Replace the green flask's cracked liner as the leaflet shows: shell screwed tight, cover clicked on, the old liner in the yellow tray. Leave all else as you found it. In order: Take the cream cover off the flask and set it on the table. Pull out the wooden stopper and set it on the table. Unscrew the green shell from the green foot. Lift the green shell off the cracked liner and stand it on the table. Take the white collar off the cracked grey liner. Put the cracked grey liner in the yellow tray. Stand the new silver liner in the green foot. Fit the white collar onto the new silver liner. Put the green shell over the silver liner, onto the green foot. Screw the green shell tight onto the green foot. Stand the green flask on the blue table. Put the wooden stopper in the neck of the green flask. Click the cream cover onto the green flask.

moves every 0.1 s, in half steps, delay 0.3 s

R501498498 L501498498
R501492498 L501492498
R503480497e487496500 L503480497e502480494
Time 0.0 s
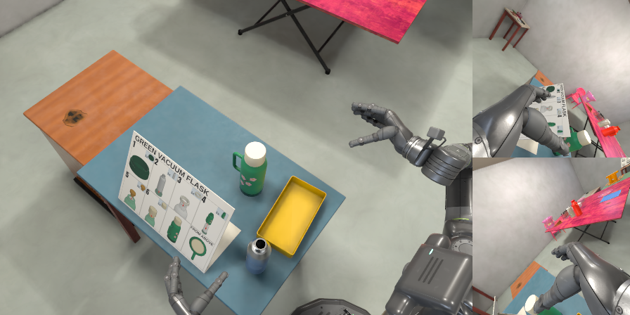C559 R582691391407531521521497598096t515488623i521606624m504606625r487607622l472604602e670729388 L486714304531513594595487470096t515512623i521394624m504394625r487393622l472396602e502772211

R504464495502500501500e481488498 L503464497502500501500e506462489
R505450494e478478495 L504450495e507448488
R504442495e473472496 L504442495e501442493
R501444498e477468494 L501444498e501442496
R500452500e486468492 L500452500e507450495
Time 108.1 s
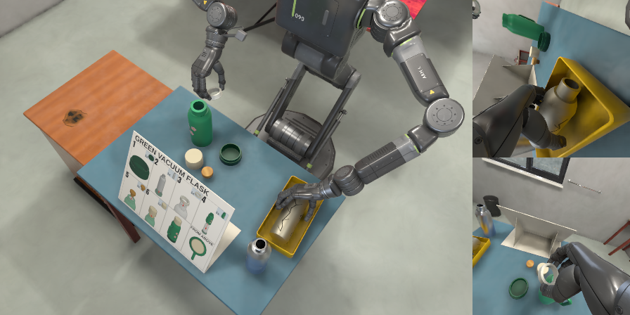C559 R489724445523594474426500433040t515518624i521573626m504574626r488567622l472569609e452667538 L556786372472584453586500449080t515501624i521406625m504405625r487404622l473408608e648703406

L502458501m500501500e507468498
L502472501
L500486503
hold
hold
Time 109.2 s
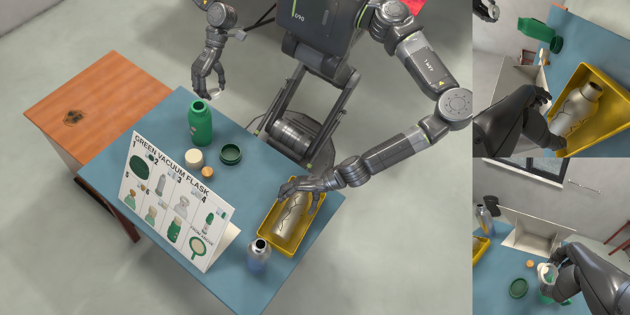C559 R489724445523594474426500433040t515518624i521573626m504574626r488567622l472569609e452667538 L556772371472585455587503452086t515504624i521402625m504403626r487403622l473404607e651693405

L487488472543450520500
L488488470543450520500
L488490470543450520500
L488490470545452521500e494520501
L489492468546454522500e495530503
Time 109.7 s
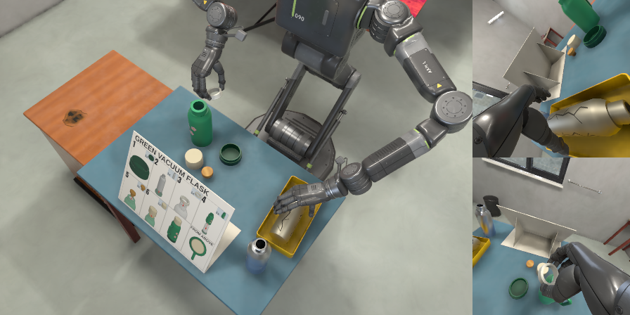C559 R489724445523594474426500433040t515518624i521573626m504574626r488567622l472569609e452667538 L553771365473592473596526491096t515512623i521394624m504394626r487393622l472396602e650696405

L492494468548456520500e496530505
Rt503517497i498488497 L491494467549458522500e492528504
L492498468551458523500e489534504
L492498468550460525500e489538507
L494500469547460525500e490540510
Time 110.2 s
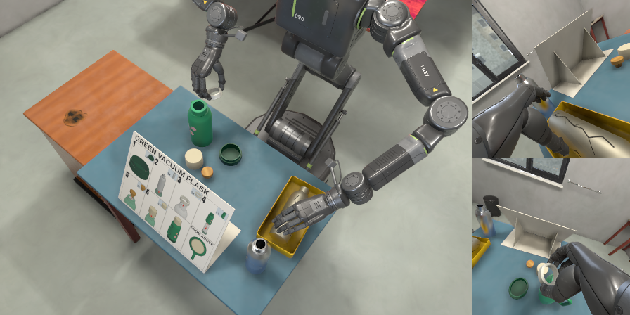C559 R489724445523594474426500433040t515518624i521573626m504574626r488567622l472569609e452667539 L550769357461592498583536542096t515512623i521394624m504394625r487393622l472396602e648701406

Rt500517497i500489498 L495502471546458526500e493542512
L494500475541456528500e497540513
L496502476537456530500e499538514
L494500479531452532500e502540517
L492500481524450534500
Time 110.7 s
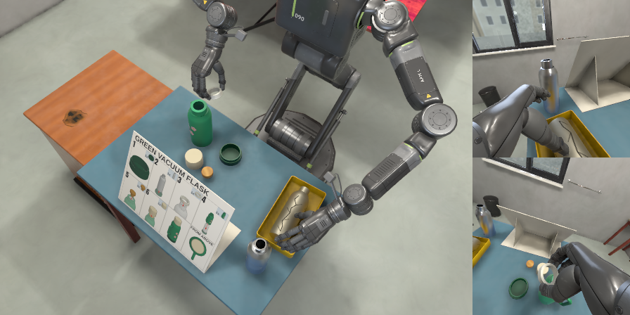C559 R489724445523594474426500433040t517518624i520573625m504573625r488567622l472569609e452667539 L547769350439577517553525581096t515512623i521394624m504394625r487393622l472396602e646710407

L490500487517448537500
Rt499517497 L489500488514444537500e494546521
L488500490512442536500
L489502491511442534500
L489498491508446532500
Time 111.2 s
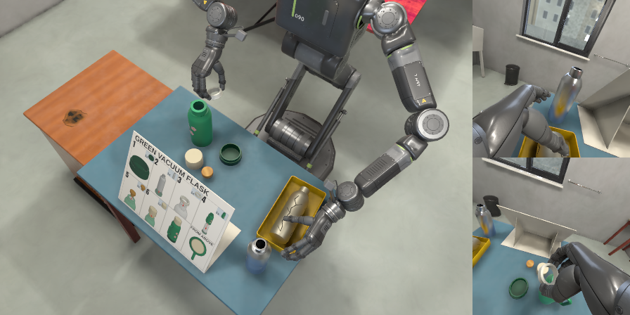C559 R489724445523594474426500433040t516518624i520573625m504573625r488567622l472569609e452667539 L545769344414552499508514599096t515512623i521394624m504394625r487393622l472396602e646720412

L489500494506452528500e458556530
L492498494504464521500
L496500499503478513500
L498496499501490506500
hold
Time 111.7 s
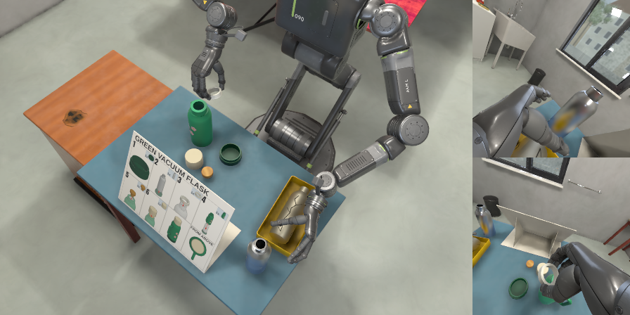C559 R489724445523594474426500433040t515518624i520573625m504573626r488567622l472569609e452667539 L542769339412529462461502592096t515512623i521394624m504394625r487393622l472395602e639733418

hold
hold
L496496499t500498501i500506501m500502500r500503500l500502501
L487496494t500496501m500504500r500505500l501503502
L472498487500498500500t500495501m500505500r500505500
L460498483t500497501m500500499r500503500l500502501
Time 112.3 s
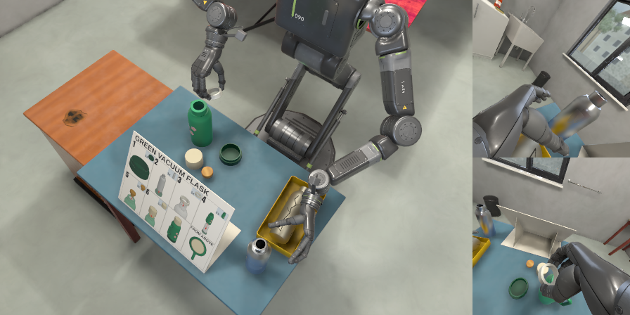C559 R489724445523594474426500433040t515518624i520573625m504573626r488567622l472569609e452667538 L541769339414526456454500589096t515512623i521395624m504394625r487394622l472396602e635737420

L454498481t500492502i500504501m500501500l500502501
L455496479498500499500t500499500i501500500m500502500l500499500
L459496480t500497501i500502501l500501500
L463496483t500491501i500505501m500504500
L469496485t500502499i500499500m500501500
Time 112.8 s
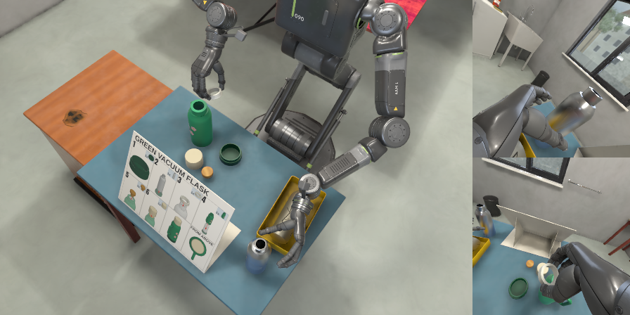C559 R489724445523594474426500433040t515518624i520573625m504573626r488567622l472569609e452667538 L533769334414526455454500589089t515504625i521402626m504398625r488399622l472400604e626738419

L473498489
L483498492m500499500
L490496497
Lt500501500
hold
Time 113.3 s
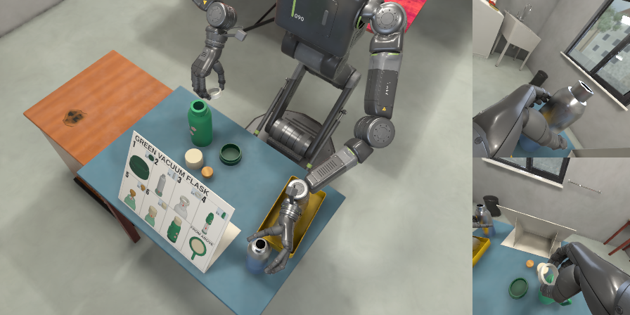C559 R489724445523594474426500433040t515518624i520573625m504573626r488567622l472569609e452667539 L524769330414526455454500589088t515505625i521401626m504401625r488399622l473404606e614737418

hold
hold
hold
L503500500
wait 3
L502498501t500494500i500504500m500506500r500505500l500506502
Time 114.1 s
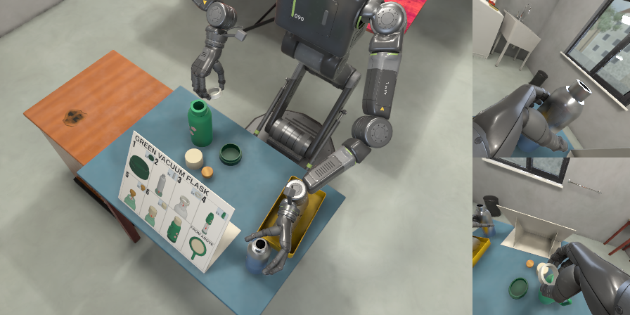C559 R489724445523594474426500433040t515518624i520573625m504573626r488567622l472569609e452667539 L524769329415526455454500589091t515506624i521401626m504401625r488399622l473404606e612737418

Lt500488500i500510500m500511500r500511500l500511503
Lt500488500i500511500m500512500r500512500l499513502
Lt500489500i500510500m500512500r500512500l499502500
Lt500489500i500510500m500510500r500511500
Lt500501500i500508500m500505500r500505500l500501499
Lt500493500i500500499m500501500r500501500l500501499
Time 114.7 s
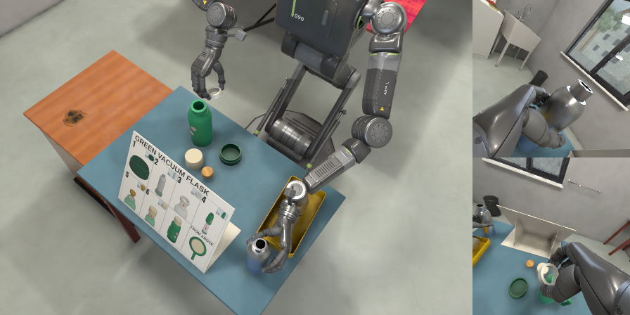C559 R489724445523594474426500433040t515518624i520573625m504573626r488567622l472569609e452667539 L524769329415526455454500589070t515496625i521410626m504411625r488409622l473416611e612737418

Lt501481499i500502500m500502500r500501500
Lt501472497i500506500m500504499r500502500
L502496501t501476497i500509500m500507499
Lt500476496i500513499m500511498l500503500
Lm500512498
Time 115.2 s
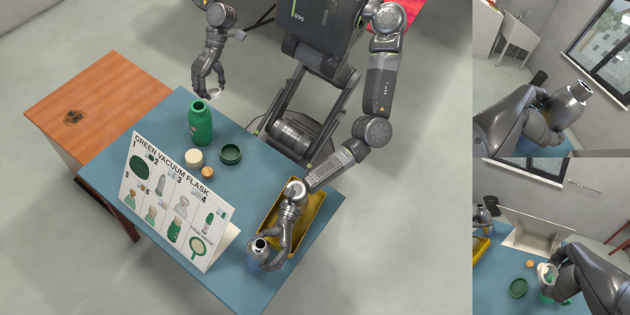C559 R489724445523594474426500433040t515518624i520573625m504573626r488567622l472569609e452667539 L524769329414526455454500589061t516492625i521416625m504415626r488416622l472417609e612737418

hold
Lm500510498
L502490501
L502480501
L500464503
L499450504
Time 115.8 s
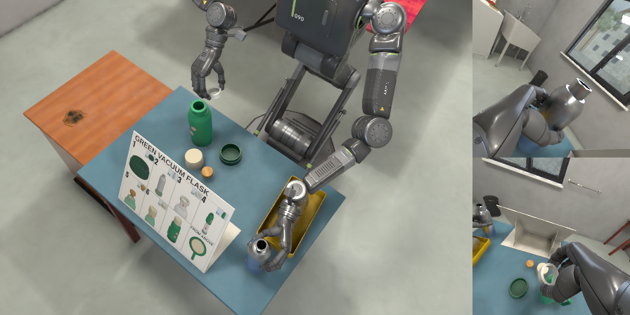C559 R489724445523594474426500433040t515518624i520573625m504573626r488567622l472569609e452667539 L524769329415526455454500589059t516490624i521417626m504415625r487416622l472419609e612737418

L501444508
L499446514500502500500
L494456533500504500500
L490470551500506500500e525494494
L484484571500510500500e527502501
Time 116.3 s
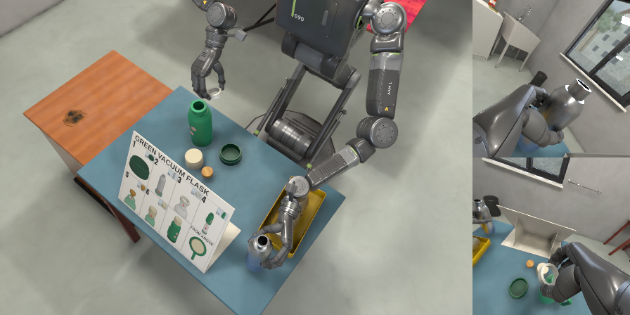C559 R489724445523594474426500433040t515518624i520573625m504573626r488567622l472569609e452667539 L524761330415526455453500588059t515490624i521417626m503415625r487416622l472419609e616735416

L482490583500512500500e525508507
L480496592500512500500e521514512
L483496591500510500500e518514512
L482498593502510501500e516516513
L483496591502512501500
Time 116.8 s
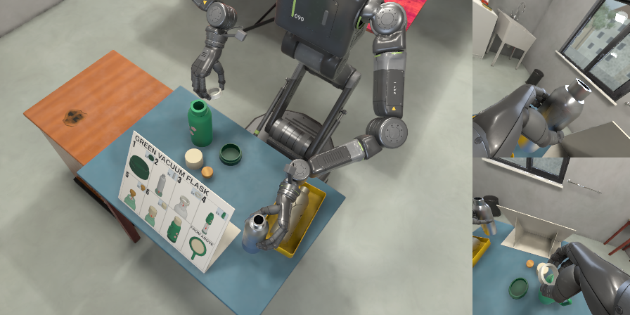C559 R489724445523594474426500433040t515518624i520573625m504573626r488567622l472569609e452667539 L520755343412527461459500591059t515490624i521417626m503415625r487416622l472419609e623734416

L482496593500512500500
L483496591499512502500
L484496593500510503500
L486498591502510501500
L484498593500510500500
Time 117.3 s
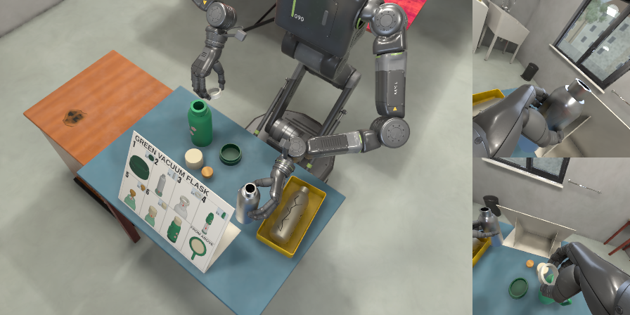C559 R489724445523594474426500433040t515518624i520573625m504573626r488567622l472569609e452667539 L515755367409527469467499595059t515490624i521417626m503415625r487416622l472419609e627738419

L483498594500510500500
L484498593500510500500e491518518
L484500593500510500500e488516518
L484500593499510502500e485520522
L486500591499508502500e483524525
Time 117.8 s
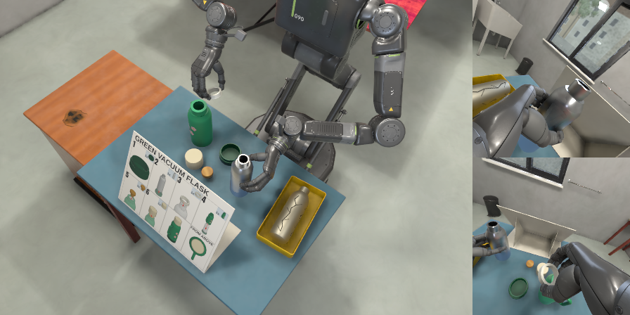C559 R489724445523594474426500433040t515518624i520573625m504573626r488567622l472569609e452667539 L511755390406526477476499597059t515490624i521417626m503415625r487416622l472419609e627743424

L486500594500508500500
L486498591498508499500
L486500584497508500500
L489500571499506502500
L494500549500506500500
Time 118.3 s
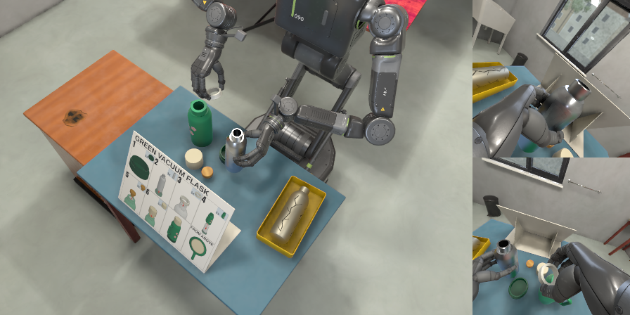C559 R489725445523594474426500433040t515518624i520573625m504573626r488567622l472569609e452667538 L506756413405526484483499599059t515490624i521417626m503415625r487416622l472419609e623749430

L496498530500504500500
L500498513
hold
hold
hold
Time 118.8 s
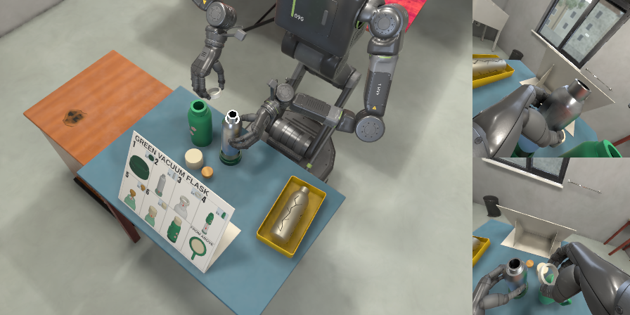C559 R489724445523594474426500433040t515518624i520573625m504573626r488567622l472569609e452667539 L503756429404526488488500599059t515490624i521417626m503415625r487416622l472419609e619753436

hold
L501498498
L501502498
L500508497500500497500
L501514496
L501518496500500497500
R503498500 L503524497
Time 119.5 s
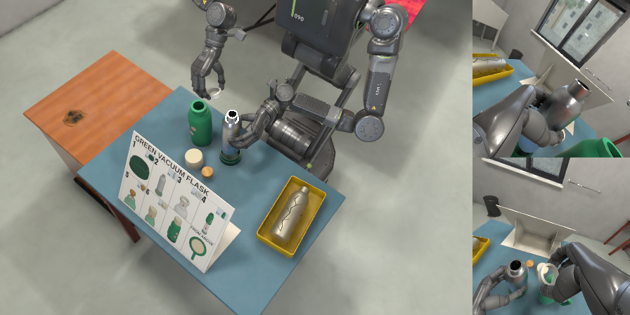C559 R489724445523594474426500433040t515518624i520573625m504573626r488567622l472569609e452667539 L503757430404526489488500599059t515490624i521417626m503415625r487416622l472419609e619753436

R509500492503500503500 L501526498
R518502484508500506500 L503524500
R531506468514500511500 L503520497
R540512453519502518500 L503516497t501475496i499511499m502510498r501504499e498498499
R549516442522502520500 L503510497
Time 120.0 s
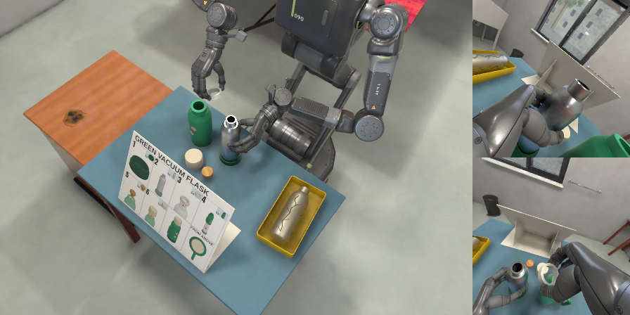C559 R490725444522594476426500433040t515518624i520573625m504573626r488567622l472569609e452667537 L502763429405528489488501599059t515490624i521417626m503415625r487416622l472419609e619754437

R550518441524500522500e561474377 L504506498
R544518448521500519500
R535518459516500515500
R522524476510500510500 L500496503
R513528487505500507500
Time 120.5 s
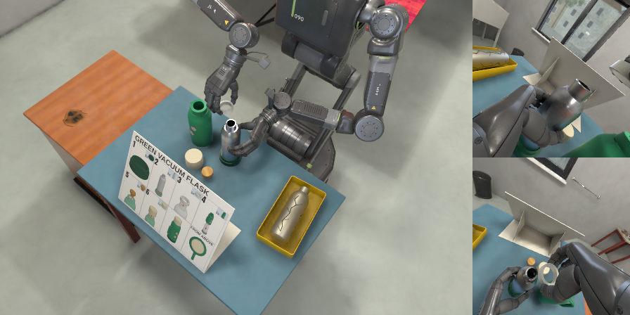C559 R499729432506600493425500434040t515518624i520573625m504573626r488567622l472569609e462662512 L503767428405528489488500599059t515490624i520417625m505416625r488416621l472419609e619754437

R505526497
R502522501500500500500
R500516503
R500510503
R502502501
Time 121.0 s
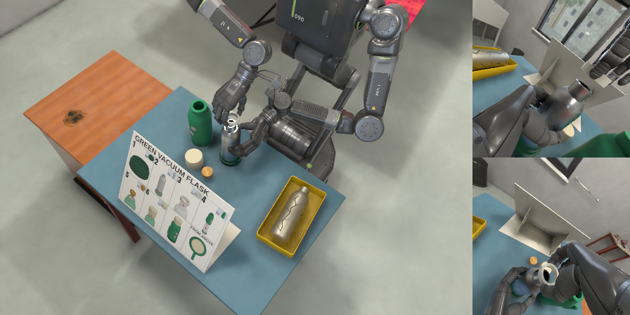C559 R503736427500600499425499434040t515518624i520573625m504573626r488567622l472569609e470663499 L503767428405528489488500599059t515490624i520417625m505416625r488416621l472419609e619754437

hold
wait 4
R499498502
Lt502475496m500510498
hold
R500496503
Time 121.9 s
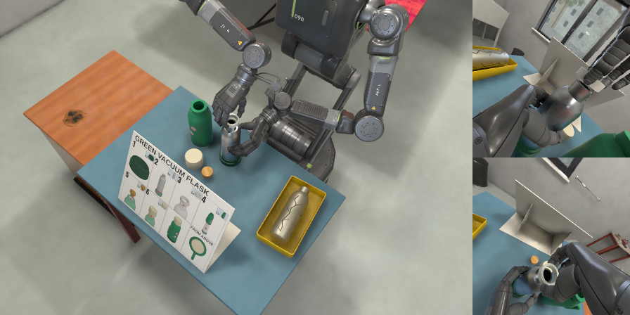C559 R503738427500600499425500434040t515518624i520573625m504573626r488567622l472569609e470665499 L503767428405528489488500599059t515490624i520417625m505416625r488416621l472419609e619754437

hold
hold
R502502501502500501500
R502506501
R502508504t499517497i500489497
R502510504
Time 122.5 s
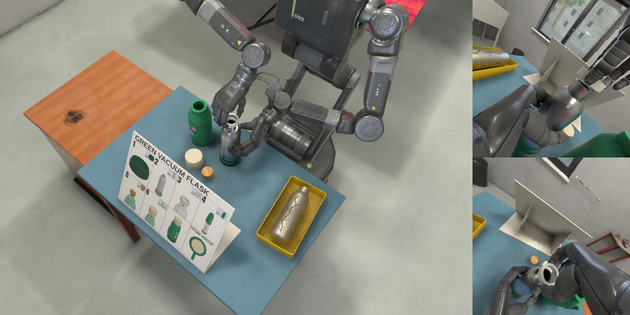C559 R503738428500600499425500434040t515518624i520573625m504573626r488567622l472569609e469665499 L503767428405528489488500599059t515490624i520417625m504416625r488416621l472419609e619754437

R500516503
R500520503
R501524506503500500500t503519496i500490498e502508494
R502530507t504523496i500490499
R501526506t504526495i500488498m500494499
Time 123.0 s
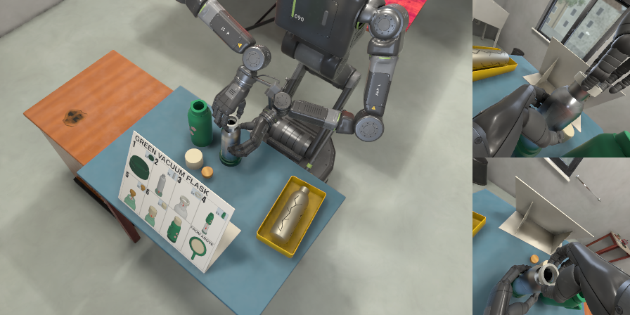C559 R503740428499600500425499434040t513517624i521572625m504573625r488567622l472569609e470666498 L503767428405528489488500599059t515490624i520417625m504416625r488416621l472419609e619754437

R499518502i499488497m500494498r500497499
Rt502521495i499486497m500492499r500495498l500499500
Rm500492499l500498500
hold
Rt502521495i499488497m501494498r500499500
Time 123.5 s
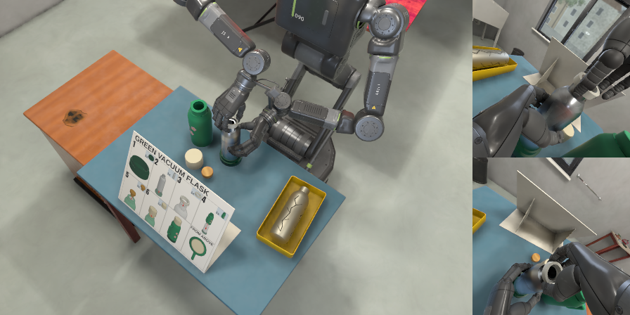C559 R503744428499600500425500434033t514522624i522569624m504571624r488567622l472569609e470668497 L503767428405528489488500599059t515490624i520417625m504416625r488416621l472419609e619754437

Rt502517496i499490498m501495499r500500501l500499500
R501506506t502513498i499493499m500497500
R502502504t502512498
R500494503t502511498r500498500
R499484502t502510498i499494498
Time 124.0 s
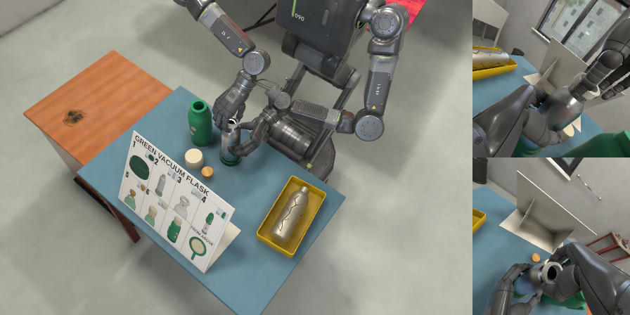C559 R503744428499600500425499434033t514521624i521568625m504569625r487564621l472567609e470668497 L503767428405528489488501599059t515490624i520417625m504416625r488416621l472419609e619754437

R499476502t502509499i499495499m501497499
R502470501t501508499r500499500
R503470500
R503478500t499507499
R502490501t499501500i500498500m500498500r500499500l500497500
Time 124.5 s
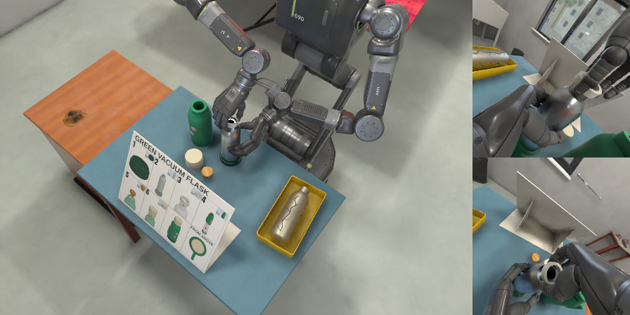C559 R503742428500600501425501434034t515521624i521569625m504570626r487564622l472566609e470667498 L502767428405528489489501599059t515490624i521417625m504416625r488416621l472419609e619754437

Rt500501500i501503501m500502500r500507500l500506500
hold
Rt501500500
Rt500499500
Rt500498500i500501500
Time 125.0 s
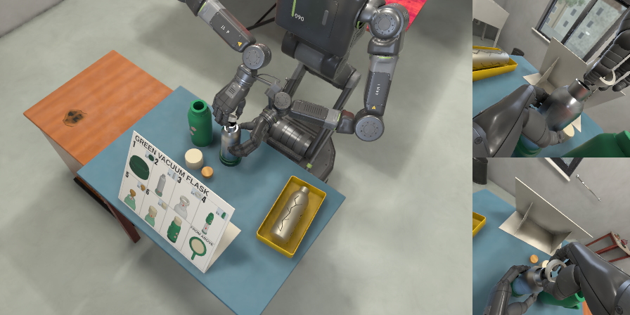C559 R503738428499600501425500434025t515526624i521565625m504567625r487564622l472566609e470665498 L503767428405528489488501599059t515490624i520417625m504416625r488416621l472419609e619754437

R500494503
R499490504i500501500
R491486511
R481484521e486488524
R462486534e473488543
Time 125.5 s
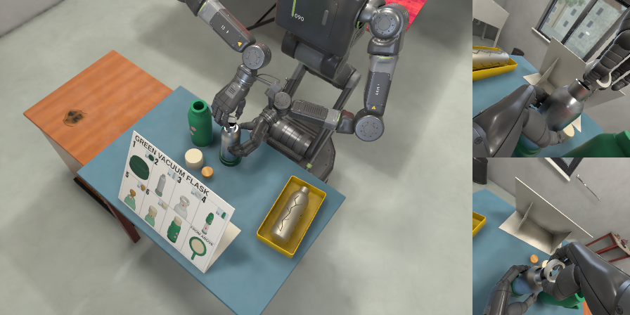C559 R503738428499600501425500434028t516526624i521568625m504569625r487570622l472572609e470665498 L503767428405528489488500599059t515490624i520417625m504416625r488416621l472419609e619754437

R448490545t500501500i500499500e466488558
R435496555498500499500e458494574
R431498560
R429500563
R429502563i500501500
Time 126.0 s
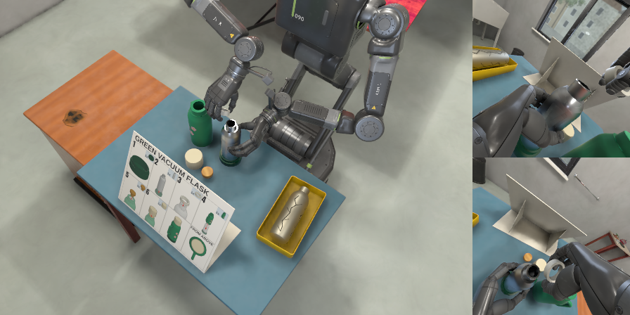C559 R496736433499600501425500434028t515525624i521569625m504569625r487570622l472572609e465663506 L503767428405528489488500599059t515490624i520417625m504416625r488416621l472419609e619754437

R428500560t500499500e470508591
R430498562e477506592
R430498562e481508597
R431500560e486512594
R435506558t500502500i500499500e491516588
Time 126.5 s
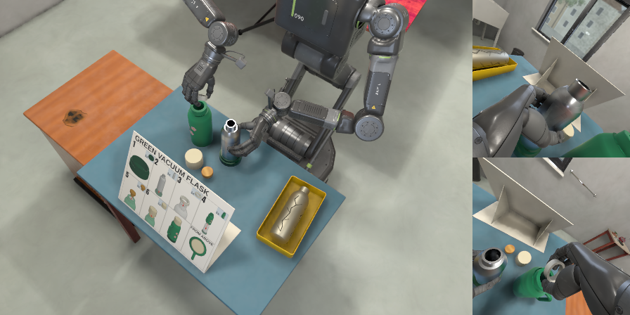C559 R477736448500600500425500434028t516526624i521569625m504569625r487570622l472572609e454664529 L502767428405528489488501599059t515490624i520417625m504416625r488416621l472419609e619754437

R440512552e495520576
R449522544499500502500e498522563
R457532537i500496500m500496500r500499500l500490500
R466544529t500499500i499500500m500500501l500501500
R474556523i500501500l500503500
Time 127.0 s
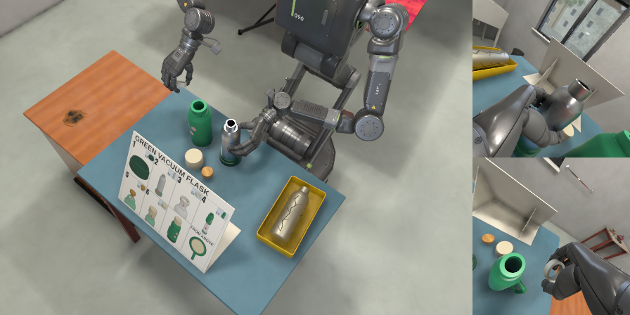C559 R460738463500600500425500433028t516526624i521568625m504569625r487570622l472572609e451668551 L502767428405528489488501599059t515490624i520417625m504416625r488416621l472419609e619754437

R484566513i500499500m500498500l500495500
R494574508t500499500i500501500m500501500l500502500
R496580505r500501500
R497582503i500502500
R497582503
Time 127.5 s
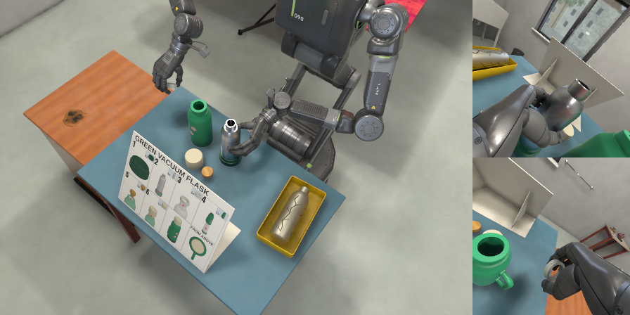C559 R451750470500600500425500433027t515525624i521567625m504568625r487570622l472570609e450675559 L502767428405528489488501599059t515490624i520417625m504416625r488416621l472419609e619754437

R497582503
R497578503 Li501511499m500510498r499504500
R497574503
R497564503
R500554503
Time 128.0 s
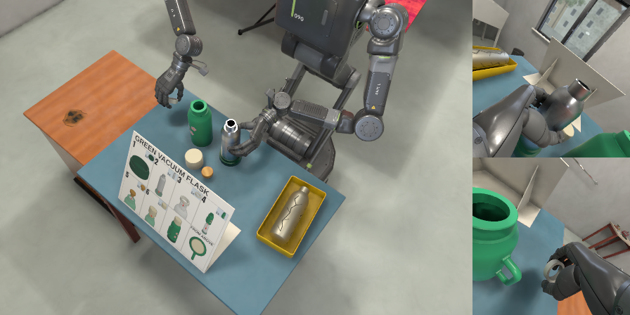C559 R449771471500600500425500433029t515525624i521569625m504569625r487571622l472573609e449685554 L502767428405528489488501599059t515490624i520417625m504416625r488416621l472419609e619754437

R502542501
R503530500
R503524500
R502518501
R502512501
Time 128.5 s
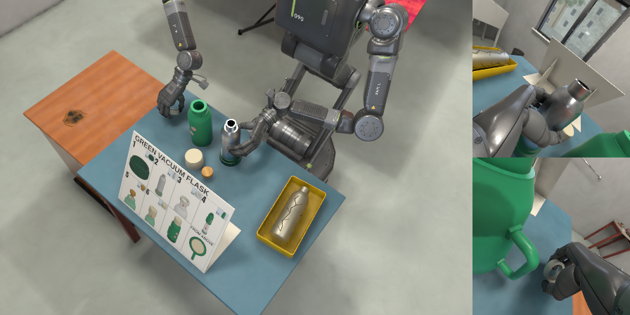C559 R449788472500600500425500433029t515525624i521569625m504569625r487571622l472573609e450694550 L502767428405528489488501599059t515490624i521417625m504416625r487416621l472419609e619754437

R501506498
hold
hold
hold
hold
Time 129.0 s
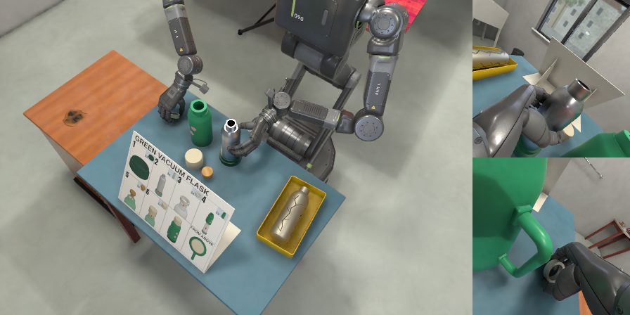C559 R449793472500600500425500433029t515525624i521569625m504569625r487571622l472573609e450697549 L502767428405528489488501599059t515490624i521417625m504416625r487416621l472419609e619754437

hold
R504496498
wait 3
R501498498t500499500i500501500m500501500
Rt500494501i500506501m500506501r500505500l500505501
R501498498t500484501i500516501m500516501r500514500l500513500
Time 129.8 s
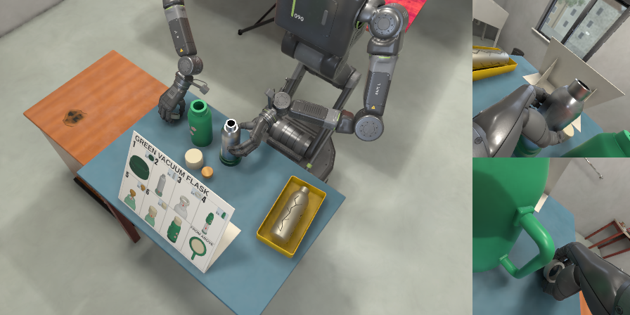C559 R449793471500600500425500433029t515525624i521569625m504569625r487571622l472573609e450697549 L502767428405528489488501599059t515490624i521417625m504416625r487416621l472419609e619754437

Rt500479500i500521500m500519500r501516501l500519498
R500498500t500483500i500518499r500516500l501513498
Rm500513499r500510499
R501498498i500503499m500506499l500502500
R501498498m500503500l500502499
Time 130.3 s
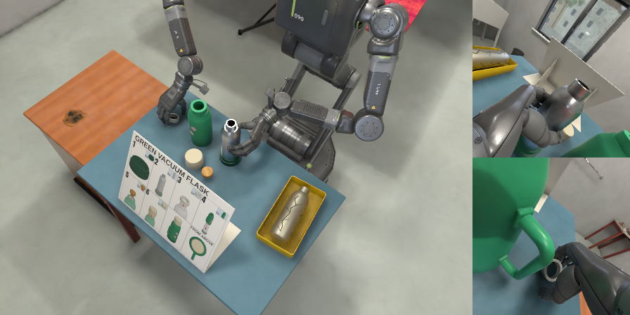C559 R449793471500600500425499433064t515507625i521587626m504586626r488585623l472589609e450697548 L502767428405528489488501599059t515490624i521417625m504416625r487416621l472419609e619754437

Rm500499500
R501496498 Lr501504500
Rl499503499
hold
R500498500
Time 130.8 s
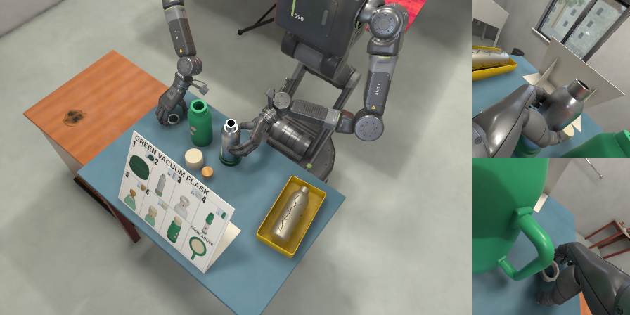C559 R448793471500600500425500433077t515501625i521593625m504593625r487593621l473591609e450697548 L502767428405528489488501599059t515490624i521417625m504416625r487416621l472419609e619754437

Re499494494
R501498498
hold
hold
hold
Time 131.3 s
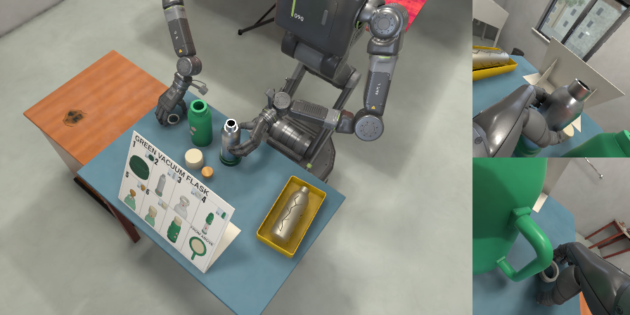C559 R448793470500600500425500433077t515501625i521593625m504593625r487593621l472593608e450697548 L502767428405528489488501599059t515490624i521417625m504416625r487416621l472419609e619754437

R500498500t500501500i500495501m500497500r500497500l500497501
R500498497t500506500i500490501m500492500r500491500l500492502
R499496494t500510500i500487500m500488500r500487500l500488501
R499498494t500510500i500490500m500488500r500488500l500491500
R498498493t500509500i500490500m500488500r500488500l500494499
Rt500509500i500489500m500488500r500489500l500493499
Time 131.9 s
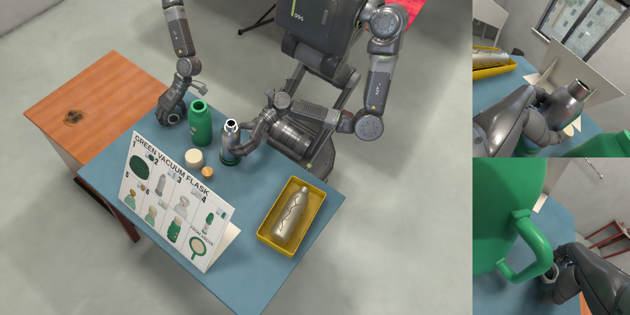C559 R448793470500600500425500433067t515504625i521585626m504588625r487587621l473586610e450696547 L502767428405528489488501599059t515490624i521417625m504416625r487416621l472419609e619754437

R500498497t500510500i500494500m500495500r500495500l500497500
R501498498t500510500i500496500m500495500r500497500l500497500
Rt500509499i500495499m500498499r500496500l500494500
R501498498t501519496i500488497m500494498
Rt502523494i499486496m500493497
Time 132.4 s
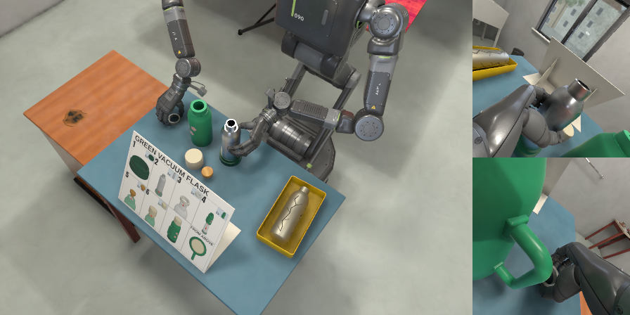C559 R447793469500600500425500434043t515515625i521572626m504573626r487571621l473575609e450696546 L502767428405528489488501599059t515490624i521417625m504416625r487416621l472419609e619754437

Rt502518496i499489497m500494498
Rt502521496i499486497m500491498r500496500l500496500
hold
hold
hold
